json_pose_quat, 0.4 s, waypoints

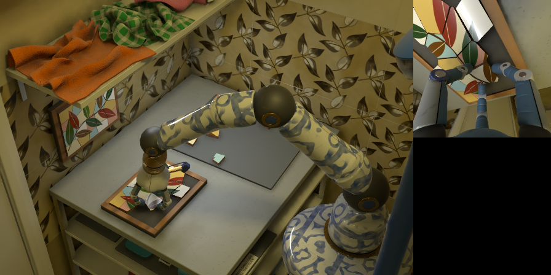R 581 186 34, 17 -7 -98, -39 91 -13, 41, tips 0 -28 147, 25 15 147, -25 14 147. Base. Camera -162 1028 1206, 42 -63 -65, -84 -55 -1
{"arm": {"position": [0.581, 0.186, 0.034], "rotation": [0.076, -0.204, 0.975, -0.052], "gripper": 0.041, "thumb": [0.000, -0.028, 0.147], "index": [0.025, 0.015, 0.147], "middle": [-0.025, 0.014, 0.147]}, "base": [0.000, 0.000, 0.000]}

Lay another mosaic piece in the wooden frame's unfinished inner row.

{"arm": {"position": [0.581, 0.186, 0.035], "gripper": 0.047, "thumb": [0.000, -0.031, 0.147], "index": [0.027, 0.016, 0.147], "middle": [-0.028, 0.016, 0.147]}}
